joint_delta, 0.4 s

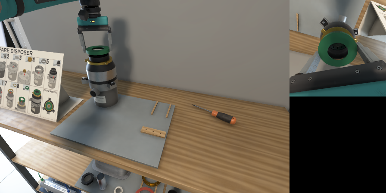R joints -4 6 78 0 96 -23, 706 43 283, 0 0 -100, -46 89 0, 97. Base. Camera 146 -328 461, 80 23 -55, 28 -96 0

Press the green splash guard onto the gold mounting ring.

R501499505500496499490 B500500500
